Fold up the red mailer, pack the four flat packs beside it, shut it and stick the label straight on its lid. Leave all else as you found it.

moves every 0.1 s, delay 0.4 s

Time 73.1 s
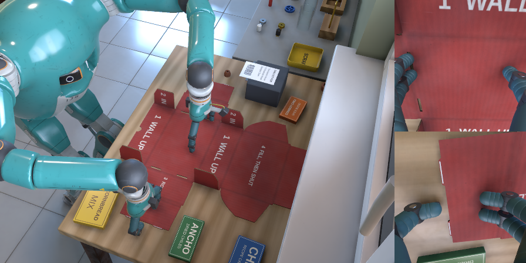C551 R466752381503599510536489593044t500469630i512530630m488530630e389692382 L503749448501600500462500407117t500567646i512432646m488433646e498684522

hold
hold
hold
hold
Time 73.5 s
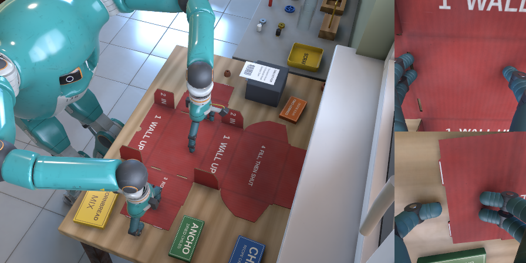C551 R466752381503599510536489593044t500469629i512530630m488530630e389692382 L503749448501600500462500407117t500567646i512432646m488433646e498684522

hold
R502501501
R503501503
R503501504
R503501504
R503501503
R503501503
R503501504
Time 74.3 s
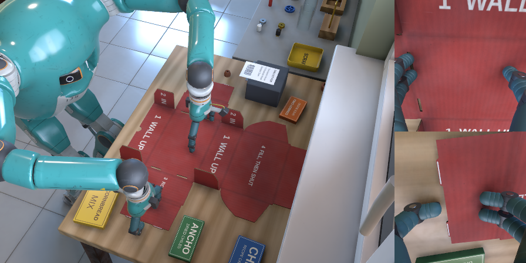C551 R466753382503599510536489593044t500469629i512530630m488530630e390692382 L503749448501600500462500407117t500567646i512432646m488433646e498684522

R503501504
R501501499
R501502498500500500500t500503499
hold
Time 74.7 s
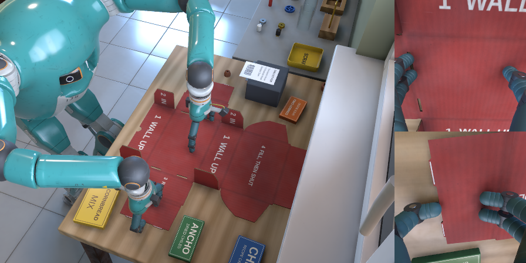C551 R467752383503599510536489593044t500468630i512530630m488530630e390692383 L503749448501600500462500407117t500567646i512432646m488433646e498684522

Rt500502500
hold
hold
R502501501
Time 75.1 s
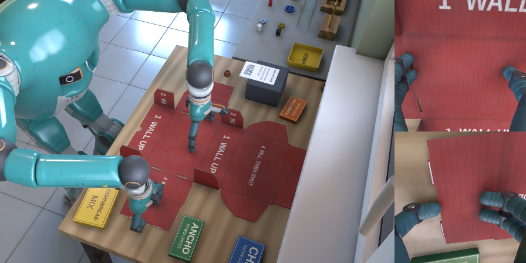C551 R467752384504599510536489593045t500468630i512530630m488530630e390692383 L503749448501600500462500407117t500567646i512432646m488433646e498684522

R502501502501501500500
R502499501506501498500t500502499
R501498500512500495500t500503499
R500497499515500494500t500504499
R500496498515500494500
R501495499516500494500t500504499
R501493499515500494500t500504499
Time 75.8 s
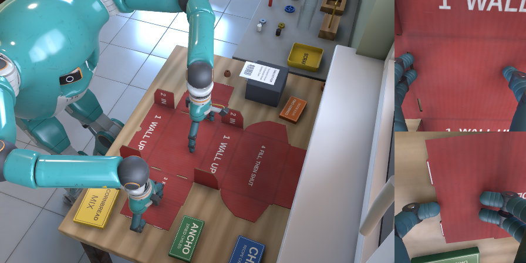C551 R467752384505599513537486592046t500467630i512530630m488530630e389692382 L503749448501600500462500407117t500567646i512432646m488433646e498684522

R502491502509500497500t500505499
R503487505504500499500
R505482509
R507480513
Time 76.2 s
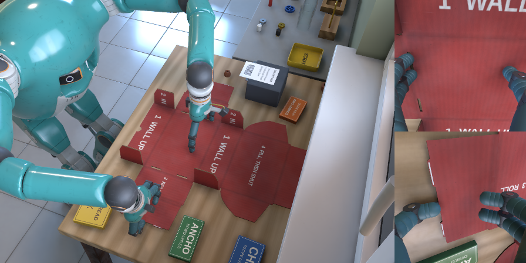C551 R467749383514593534535463586045t500468630i512530630m488530630e386696381 L503749448501600500462500407117t500567646i512432646m488433646e498684522

R509480518e504489502
R511481522t500506499e506488504
R513485526
R513490527
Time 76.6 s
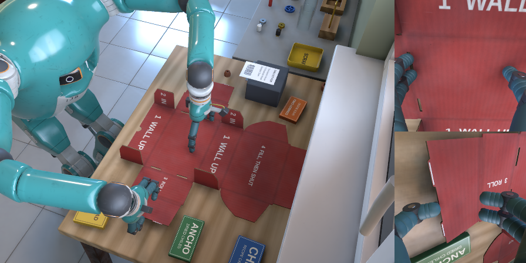C551 R467743384517589542533455583045t500468630i512530630m488530630e385695381 L503749448501600500462500407117t500566646i512432646m488433646e498684523

R512495522t500501502
R509499515t500499502
R505501508t500497503
Rt500496503 Lt500499500
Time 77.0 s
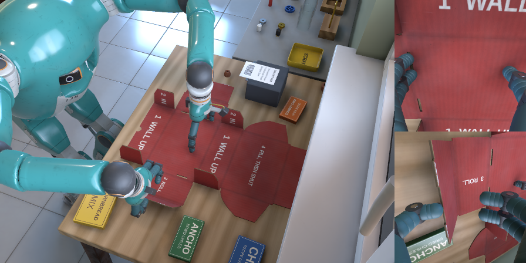C551 R470734392516590541534455583041t500472627i512530630m488530630e387691382 L503749448501600500462500407117t500567646i512432646m488433646e498684522

Rt500496503
Rt500495503
Rt500495503
Rt500495503
